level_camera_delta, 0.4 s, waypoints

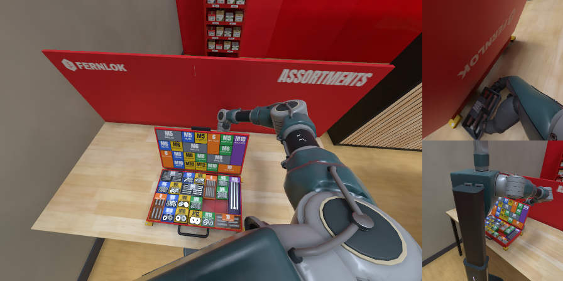R 58 667 342, 40 67 -63, -91 34 -23, 75, tips 14 2 124, 24 92 125, 6 92 125, -10 40 66, -21 39 60. Base. Head -20 55. Camera 711, 0 82 57, 100 0 0

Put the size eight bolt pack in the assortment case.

R540500500501500501499t500500500i500500500m500500500r500500500l499500500 B500500500
